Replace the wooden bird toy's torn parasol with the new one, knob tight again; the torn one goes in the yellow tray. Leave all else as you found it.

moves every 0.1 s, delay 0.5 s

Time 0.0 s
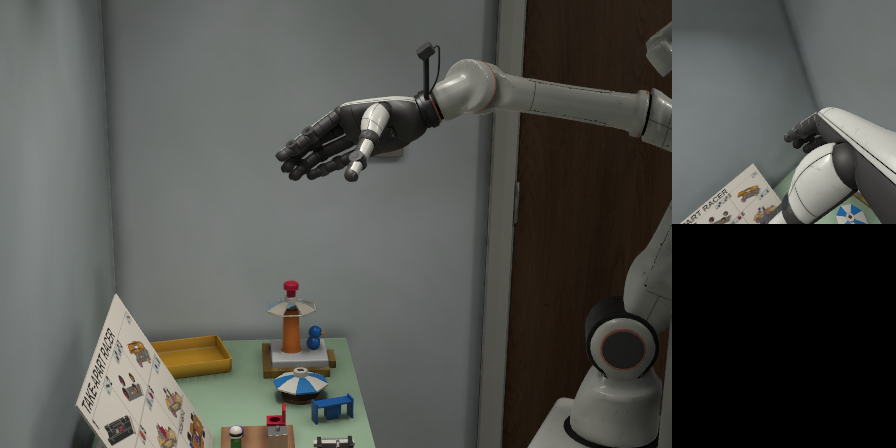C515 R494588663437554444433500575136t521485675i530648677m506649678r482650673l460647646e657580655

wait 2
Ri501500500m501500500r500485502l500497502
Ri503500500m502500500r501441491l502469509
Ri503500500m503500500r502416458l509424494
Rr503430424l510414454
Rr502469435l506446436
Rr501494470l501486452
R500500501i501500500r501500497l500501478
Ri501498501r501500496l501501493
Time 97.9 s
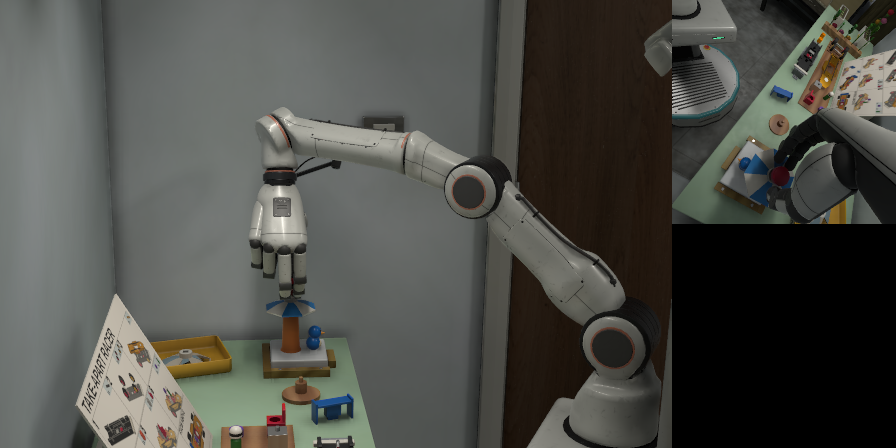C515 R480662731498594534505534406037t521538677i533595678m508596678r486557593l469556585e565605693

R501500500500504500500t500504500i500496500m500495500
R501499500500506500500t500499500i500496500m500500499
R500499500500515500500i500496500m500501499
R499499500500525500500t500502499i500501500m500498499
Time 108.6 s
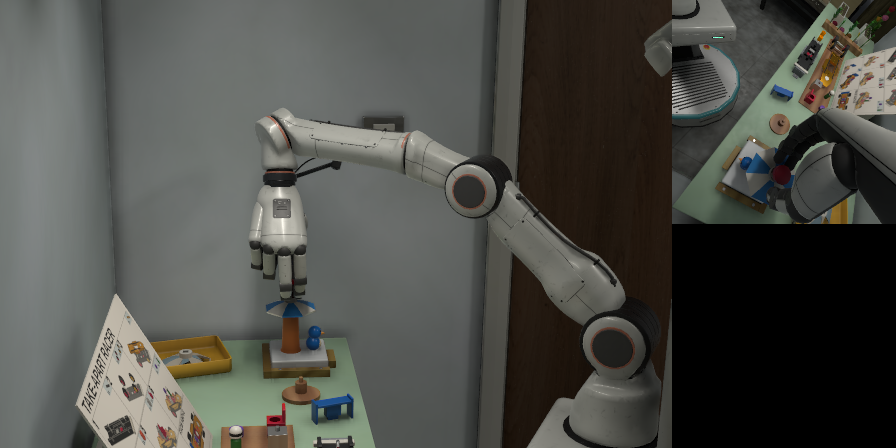C515 R480662731499594534504535406031t521540677i534593678m509593678r486557594l470556584e565604693

R499499500500525500500t501507498i499498499m500496499r500501498l500500499
R498498501500533501500t501512497i499497498m499494498r500500496l500500496
R498498501500537501500t501514497i499494498m499494498r500500496l501501496
R498498501500539501500t501514496i499493498m499493497r500500496l501501496
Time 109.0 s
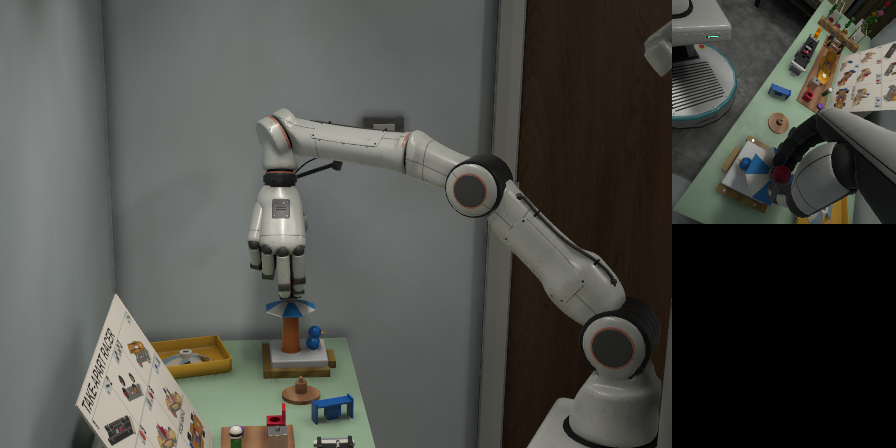C515 R480662732500594534500534406025t521544677i534589678m509592678r486557594l470556584e565604693

R498498501500539501500t501515496i499492498m500493497r500500496l501501496
R499498502500539501500t502516495i499491497m500492497r500500496
R499498503501539501500r500501496l500501497
R499498503501539501500m500492497r500501496l500501497
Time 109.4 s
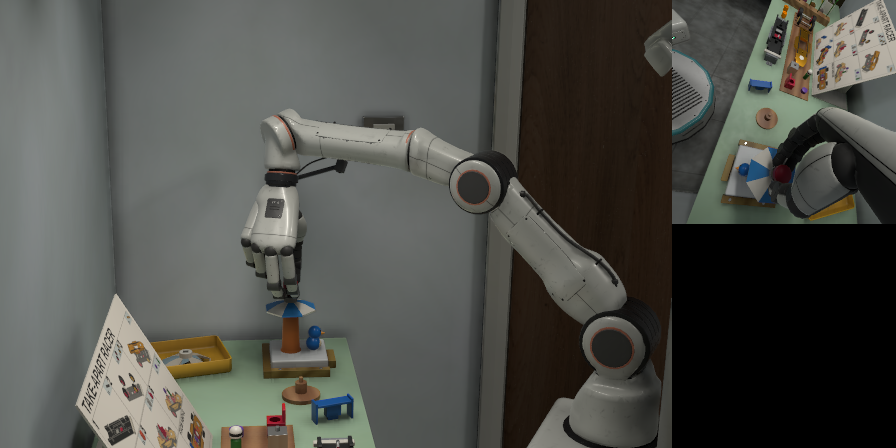C515 R480662732514594532463535414022t521547676i534589678m509591678r486557591l470556582e569600693

R500498503501539501500r499501496l500501497
R500498503501538501500
R500498503502538501500t501515496r499501497l500501498
R501498503502538501500
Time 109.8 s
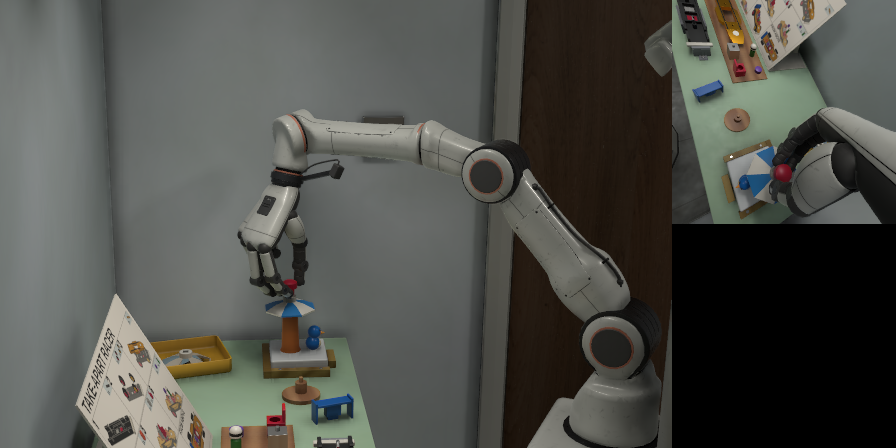C515 R480663732530594518422535449020t521548676i534588678m509590677r486557586l470557577e574595690

R502499503501537501500r500502498l500501498
R502499503501538500500
R503499503501539500500
R503499503501540500500i498491498r500502499
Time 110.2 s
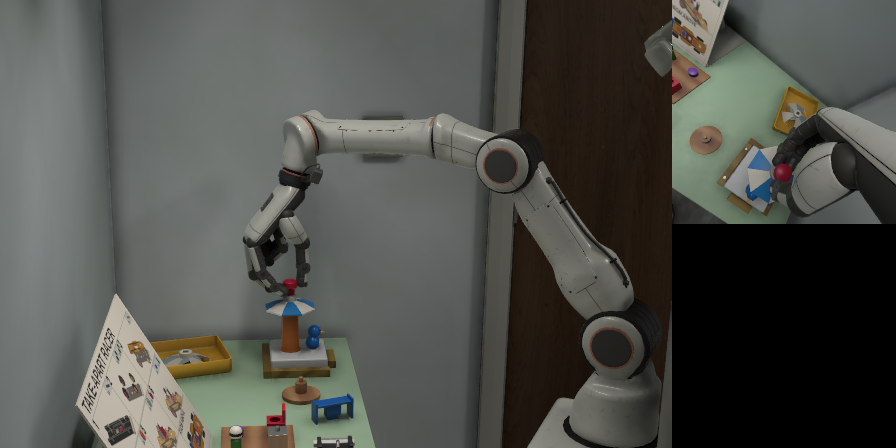C515 R480662732535594498406535501019t522548676i534588677m509590677r486558582l469558574e579590687

R504499503501541499500
R504499502501543499500
R504500502501545499500
R505500501501548499500
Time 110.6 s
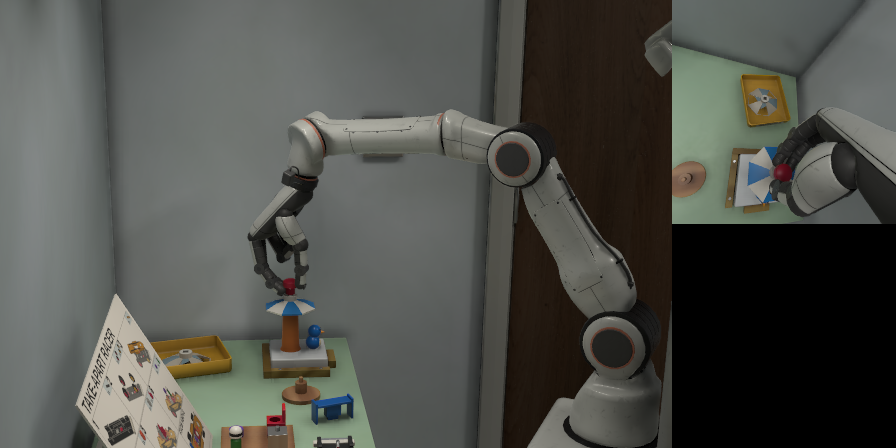C515 R480662732529594480422535552019t521549676i534588677m509590677r486560579l469560572e582587684

R505500500500550498500
R505500499500551498500
R504501498500551498500
R505500497500552498500
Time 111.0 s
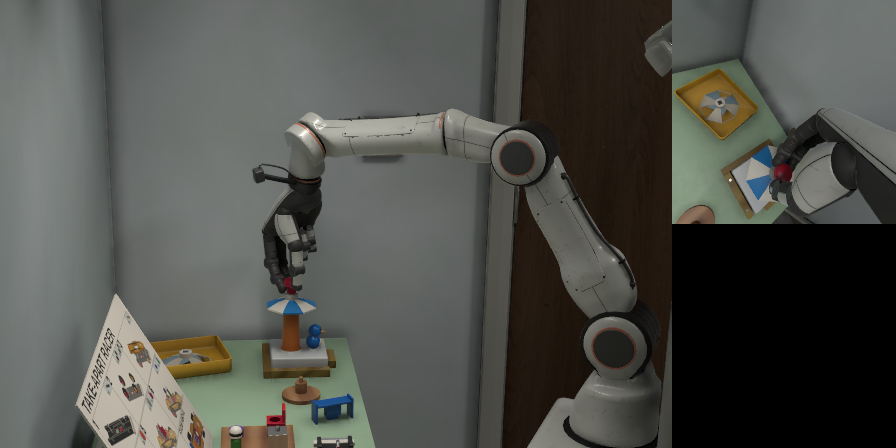C515 R480662732511594467468534588019t521549676i534587678m509590677r486561579l469560572e582587682

R504500497499553498500
R503500496499552498500
R502500495499552499500
R502500494499551499500
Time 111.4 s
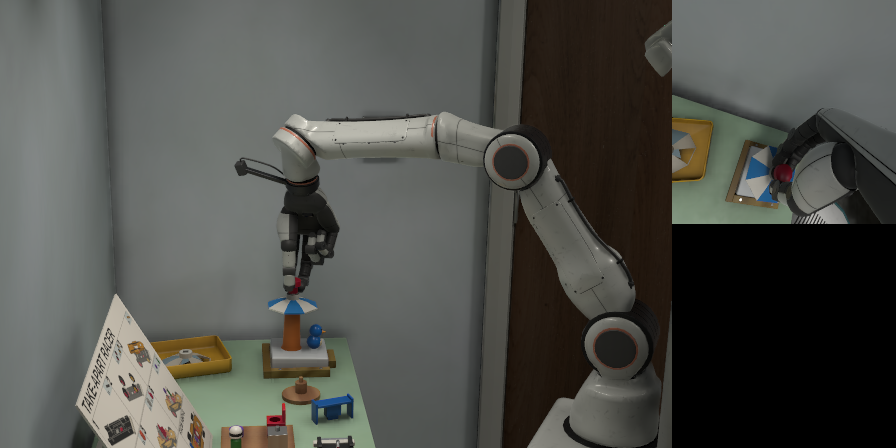C515 R480662732485594469537535586019t521548676i534587678m509589677r486561579l469560572e577590682

R501499495498552499500
R500500495498551499500
R499500496498550500500
R499499496498547500500
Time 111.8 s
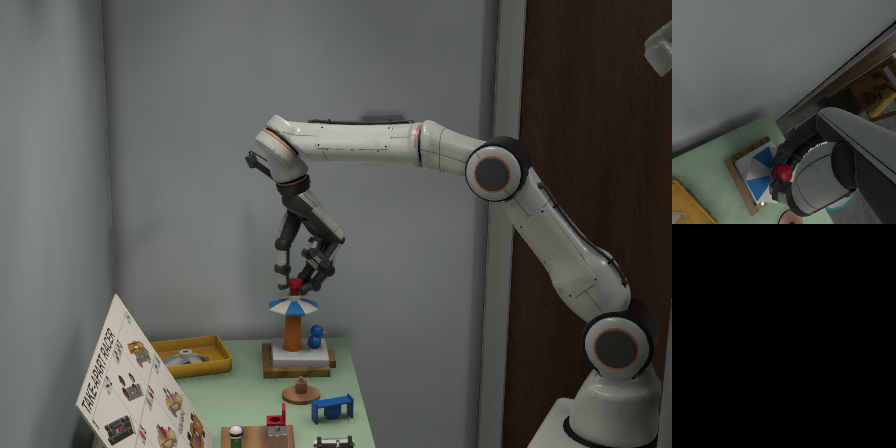C515 R481662732467594489588534534019t521548676i534587678m509589677r486561579l469560572e569597684

R499498496498542500500
R499498497499534501500
R499498499499525501500
R500497499498514501500
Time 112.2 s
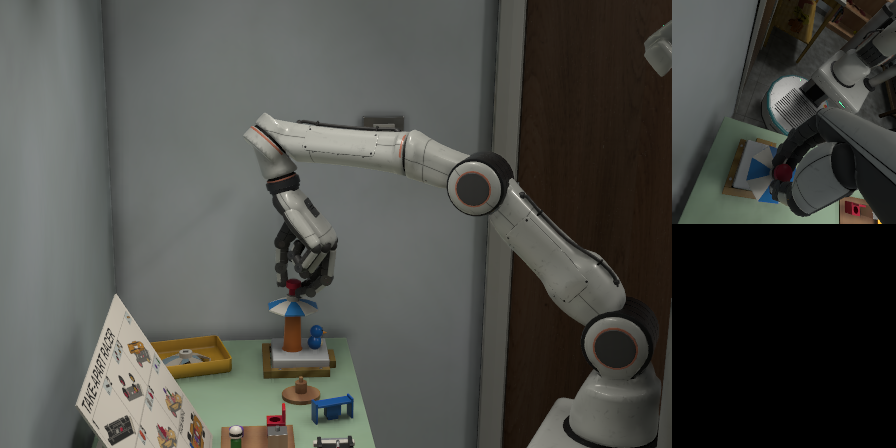C515 R480663732469594515586535463019t521548676i534587678m509589677r486561579l469560572e563604689

R500498499
hold
hold
hold
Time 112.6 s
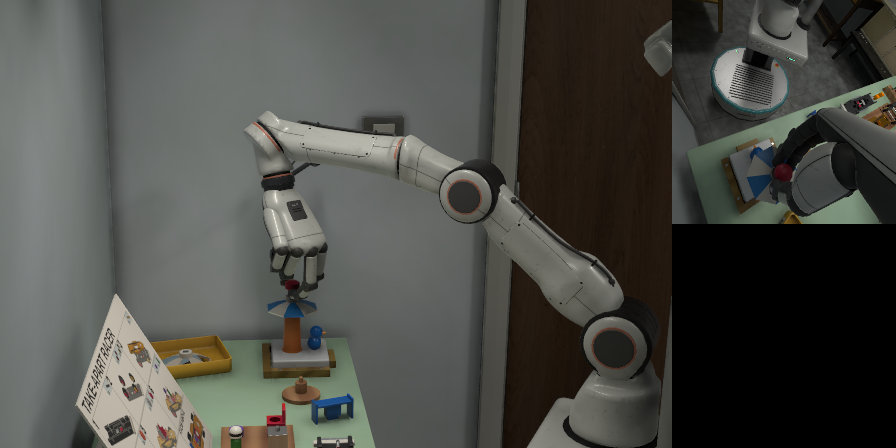C515 R480663732482594530551535422018t521549676i534587678m509590677r486561579l469560572e562606692

hold
R501497499
hold
hold
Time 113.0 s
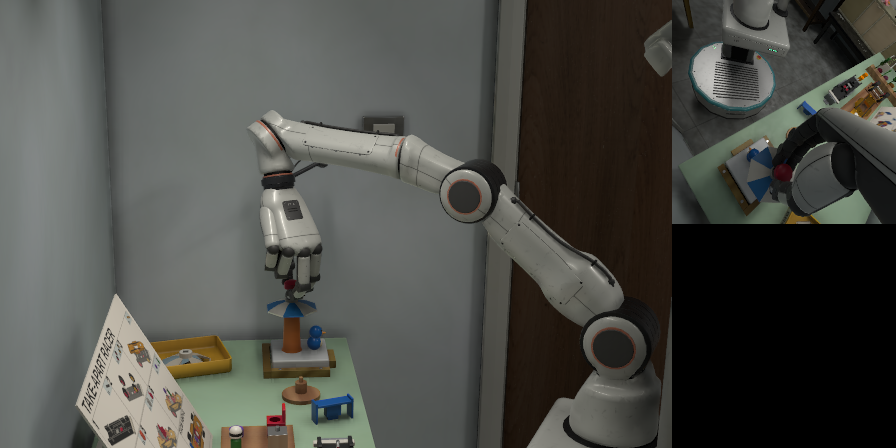C515 R480663732484594530545534417019t521549676i534587678m509590677r486561579l469560572e563606692

hold
R502498499500498500500t501507498i499496499m500496499
R502498499500497500500t499500500i500499500m500499500
R502498499500496500500t500499500i500501500m500501500
R502498500500493500500t500498500i500501500m500502500
R502498500500484500500i500502499m500502499
R503498501500474500500t500497500i500502499m500502499
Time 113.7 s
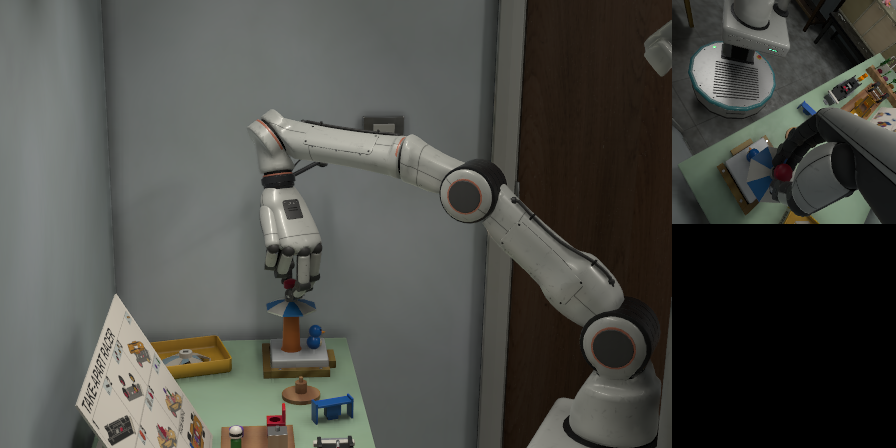C515 R480662732484594530545534417019t521549676i534587678m509590677r486561579l469560572e563606692

R504499501500465500500t500493500i500506500m500505500r500498505l501498505
R504500502500458500500t500492500m500506500l500498504
R503500503500453500500i499503500m500503500r500497509l501497508
R503501503500449500500t500498500m500499500r500499505l500499505
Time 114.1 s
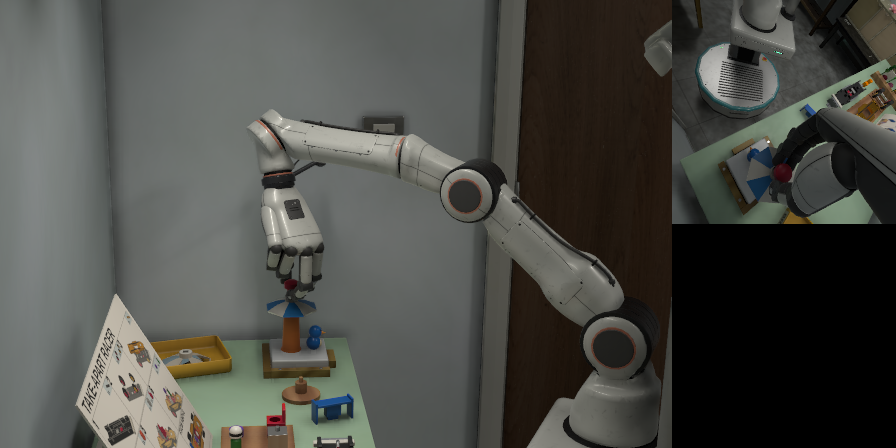C515 R480662732481594529553535422024t521546676i534590678m509592678r486561579l469560572e563606691

R502500504501448500500m500497500l501500505
R501500504501448500500t500501500r500500503l501500502
R501499504501448500500l501500502
R500499504501447500500r500500503l500500502
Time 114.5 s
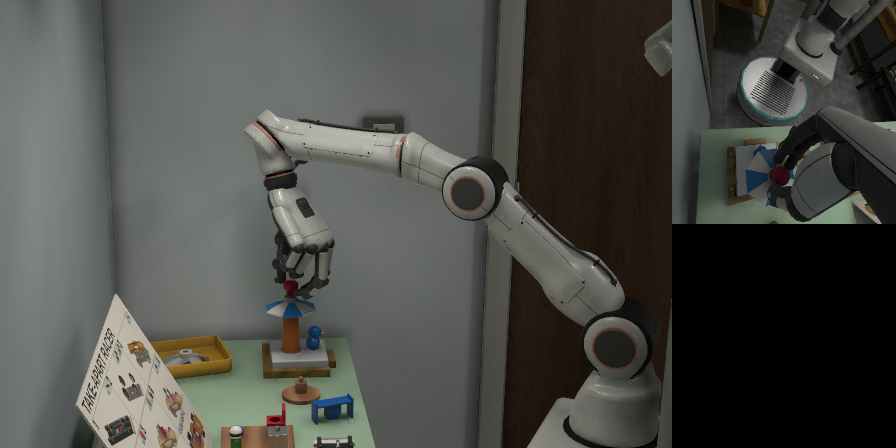C515 R480662732468594514586535462037t521538677i534595678m509598678r486559584l469557576e564603688

R499499504501447500500r500500503l500500502
R498500503501447501500l500499502
R497499503501447501500r500499502
R497498502501448502500
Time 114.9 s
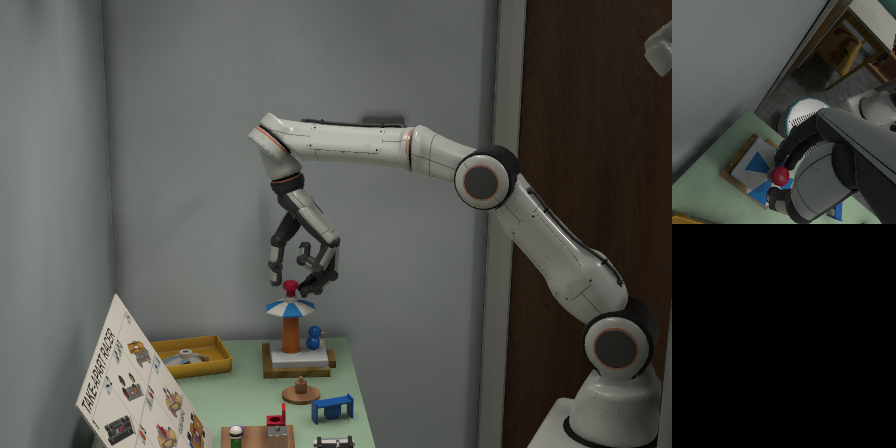C515 R480662732467594487588535533037t521537676i533595678m509595678r486558589l470556582e570596684

R497499501501449502500
R498499500501451502500l501500500
R497499499501453502500
R498499499500455502500
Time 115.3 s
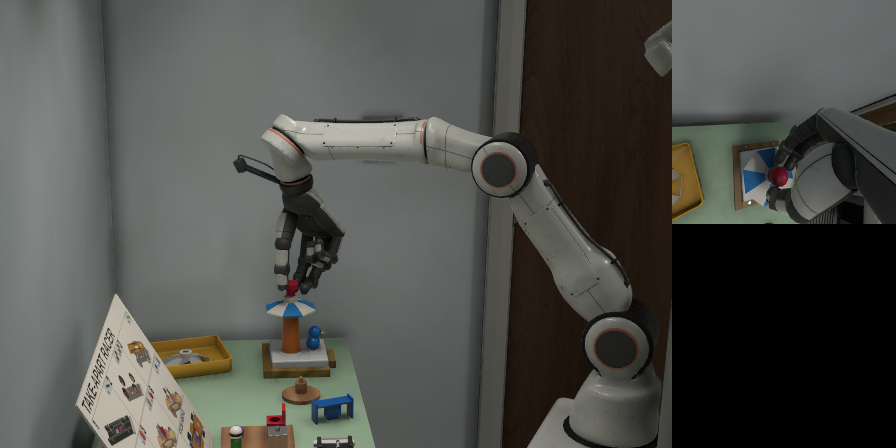C515 R480662732487594467537535586036t521538676i533595678m509595678r486558593l469556584e577590682

R498499499500457502500
R498499498500459502500
R499499498499461502500
R500500498499462502500
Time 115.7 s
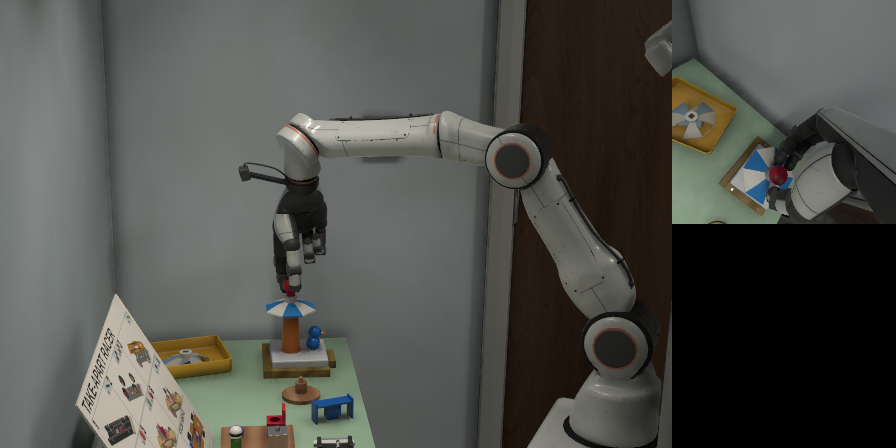C515 R480662732513594468468535588036t521538676i533595678m509595678r486557594l470555584e581588682

R500500498499462502500
R500499497499462501500
R501499497499462501500
R501500497499462501500
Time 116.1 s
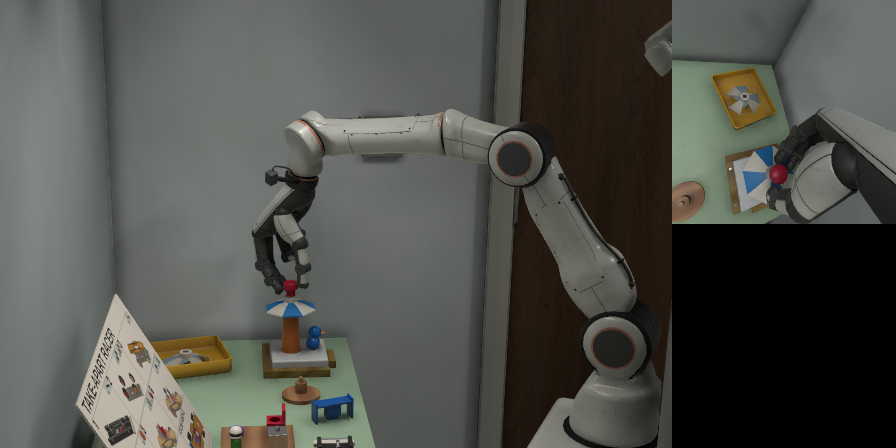C515 R480662732530594482422535551036t521538676i533595678m509595678r486557594l470556584e581588684

R502499497499462501500
R502500497499462500500
R502500497499461500500
R503500497499461500500
